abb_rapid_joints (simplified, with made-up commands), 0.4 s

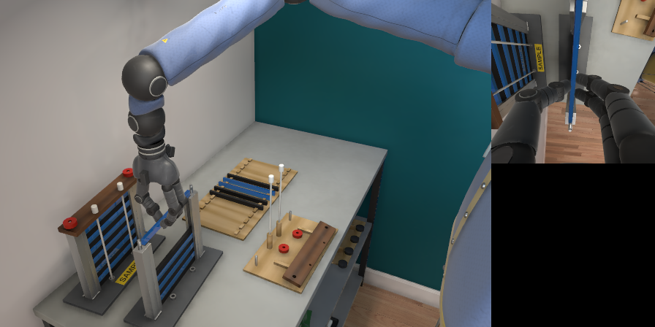R joints 102 15 -115 92 -69 10 -20, 796 7 260, 0 -1 -100, -100 -9 0, 3, tips 0 -14 176, 15 12 178, -15 12 178. Torso joints 866. Base. Camera 217 637 907, 41 -75 -52, -88 -47 -2
MoveAbsJ [101.8,15.2,-114.7,91.5,-68.9,10.5,-19.5], v10, fine, tool0;
g_MoveTo 2.9;
Set_thumb [0.0,-13.6,176.1];
Set_index [15.2,12.0,178.0];
Set_middle [-15.2,11.7,177.7];
Set_torso [865.8];
Set_base [0.0,0.0,0.0];

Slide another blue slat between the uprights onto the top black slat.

MoveAbsJ [99.7,14.8,-115.7,90.6,-67.5,8.8,-19.9], v100, fine, tool0;
g_MoveTo 0.0;
Set_thumb [0.0,3.2,168.4];
Set_index [15.2,-2.0,172.0];
Set_middle [-15.2,-1.1,171.9];
